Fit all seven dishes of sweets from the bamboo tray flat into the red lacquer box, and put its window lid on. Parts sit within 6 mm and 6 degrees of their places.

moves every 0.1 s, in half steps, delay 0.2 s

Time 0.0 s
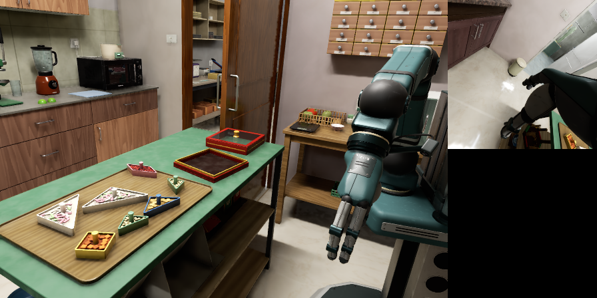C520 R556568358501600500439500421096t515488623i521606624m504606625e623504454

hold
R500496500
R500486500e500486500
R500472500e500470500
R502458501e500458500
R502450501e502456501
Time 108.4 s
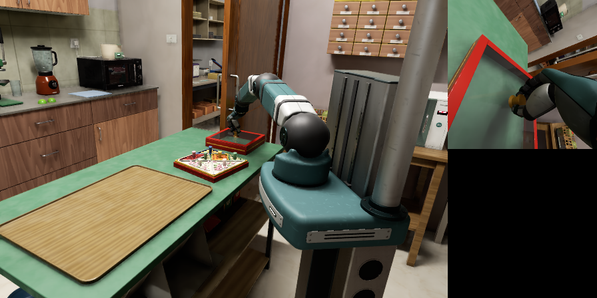C520 R520607629525595517449499586016t515530624i521562625m504562625e538531513

R503494502497526522500
R506496502497528522500t502504499i499494498m500501500
R507496500497528522500t502505499m500500499
R504494501497528522500t502507499i499492498
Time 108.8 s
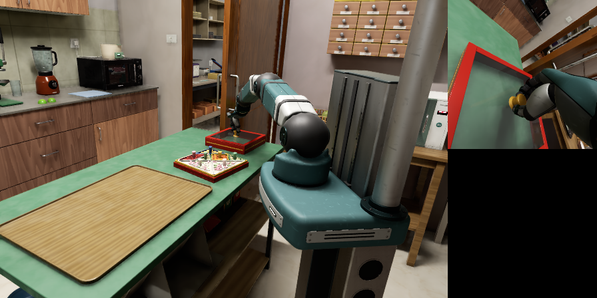C520 R520607629513599511466494594015t514531623i521562625m504561624e539531513

R504490501496524519500t502504499i500494498
R503484499497520515500
R503470499496510509500t502507499i500493498
R500454500494502501500t501505499i499495499m500500501
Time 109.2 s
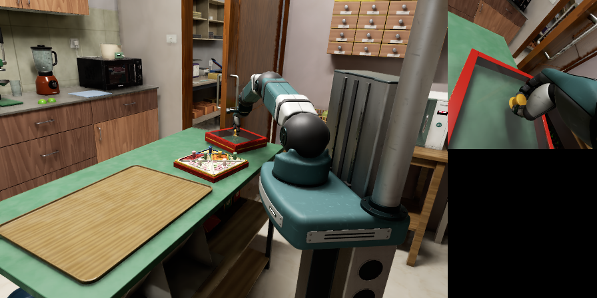C520 R521606629500600507486493599016t515530624i521561625m504561624e540530513

R500436500495498497500t501506499i499494499
R499428502495496497500t501507498i499492497m500498500
R500436500t501509498i500491497
R498456499497498498500t501511497i500490496m500498499
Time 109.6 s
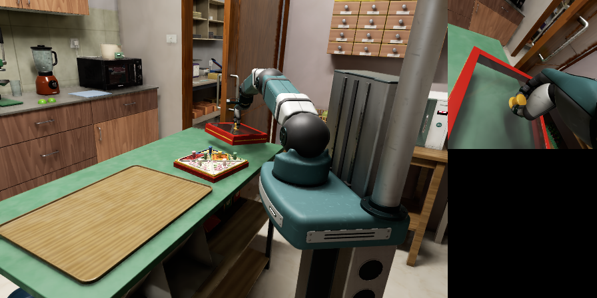C520 R521595629498600504488496599017t515530624i521562626m504562625e541527513

R500474500t502513496i499489496m500498499
Rt502514496i499488496m500497499
Rt503515496
Rt503516495i499486495m500497499
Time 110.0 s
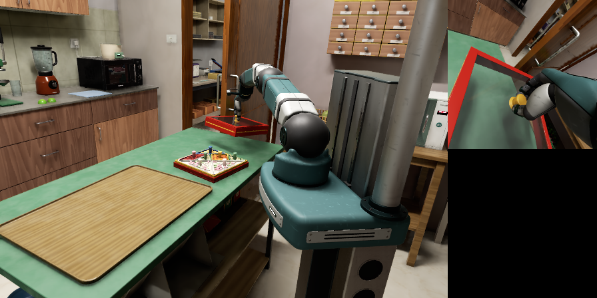C520 R521587629500600502487498599014t515531623i521561625m504560624e541527513

hold
hold
R498500499
hold
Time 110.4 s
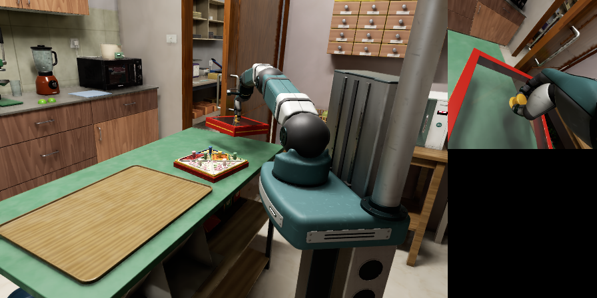C520 R521587629500600502487498599013t515531623i521561625m504559624e541527513

hold
hold
Rt503515496i500490497
hold
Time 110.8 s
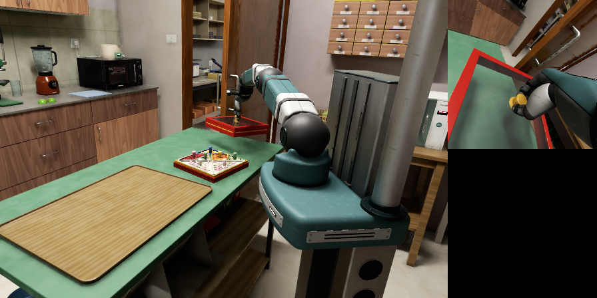C520 R521587629500600502487498599014t515531623i521561625m504559624e541527513

hold
Rt503514496
hold
Rt502513496i499492498m500499500
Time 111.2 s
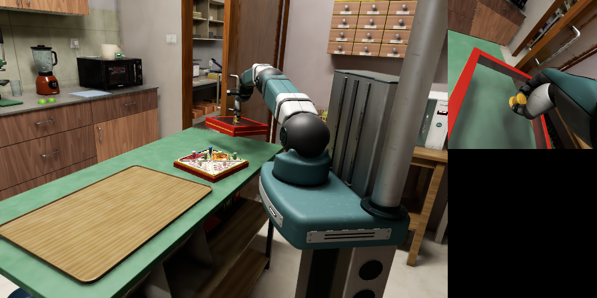C520 R521587629500600502487498599013t516532624i521563626m504558624e541527513

hold
hold
hold
R491494477502498501500
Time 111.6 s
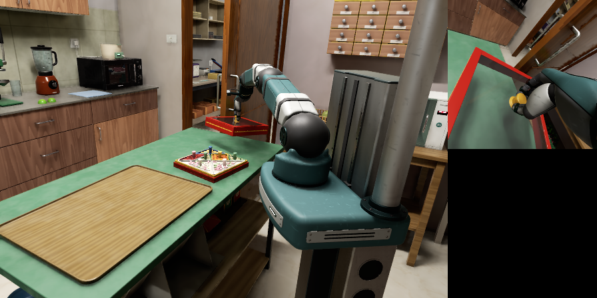C520 R521587629500600502487498599013t516533624i521564626m504558624e541527513

R482490452502496501500
R473484426502496501500
R468490413502494501500
R465496406502494501500
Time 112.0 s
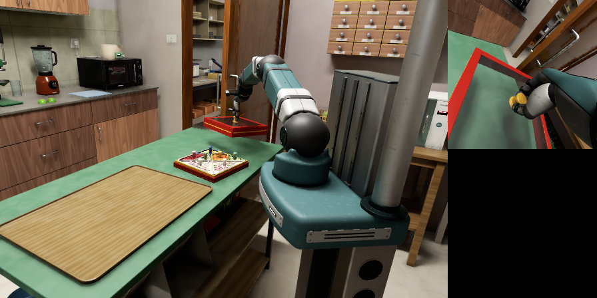C520 R518586622499600503485497599013t516533624i521564626m504558624e540516509

R466498401499494502500
R466498401499492502500
R465500403499492502500
R465500403499492502500
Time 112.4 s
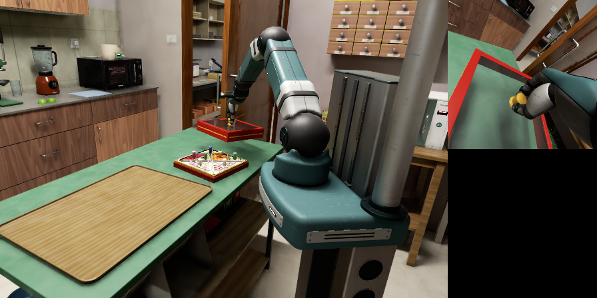C520 R511585602498600505481495598013t516533624i521564626m504558624e538496497

R465500403499492502500
R465500403499490502500
R465500403499490502500
R462498404499490502500
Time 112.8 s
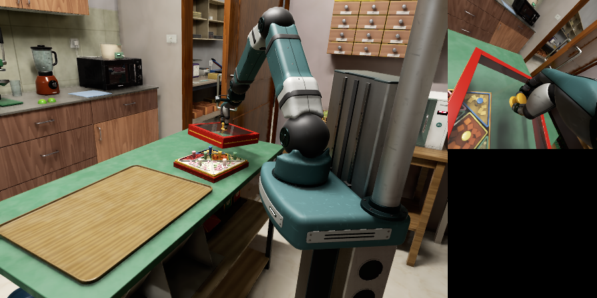C520 R504585581497600505475494597013t516533624i521564626m504558624e537484485

R462500406501488503500
R469506418502490501500
R475512437499492502500
R483522462
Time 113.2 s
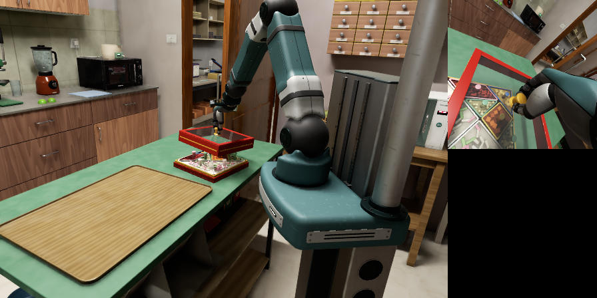C520 R497586561495600506467492594013t516533623i521564626m504558624e536476473

R491530482
R495528494498498499500
R497520498
R498508499500500500500
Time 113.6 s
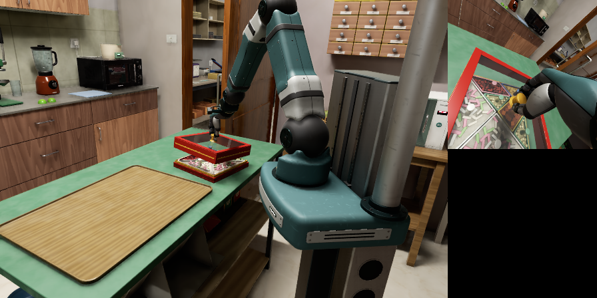C520 R494591554494600505464493593013t516533624i521564626m504558624e535475471

R500502500
hold
hold
R501504498
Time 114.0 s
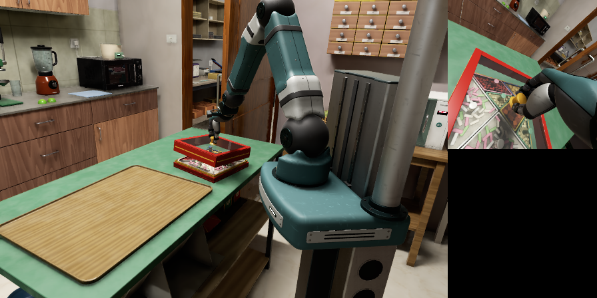C520 R494593554494600505464493593013t516533623i521564626m504558624e534476472

R499508497502500501500
R499512497
R499514497
R500512500
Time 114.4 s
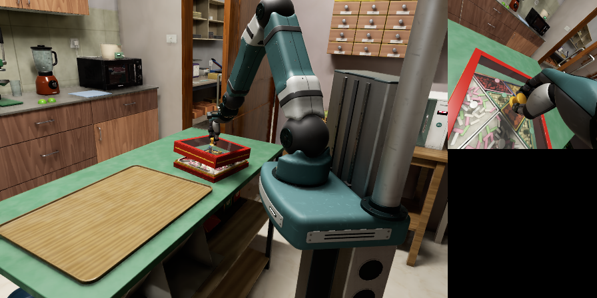C520 R494594553494600506464492593013t516533623i521564626m504558624e533476473

R500510500
R500512500
R498512499
R496510499
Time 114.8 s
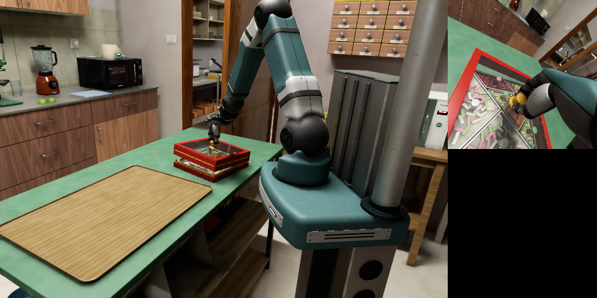C520 R494597553494600506464492593013t516533623i521564626m504558624e533478475

R495508497502498501500
R495510497
R495510497
R497508498
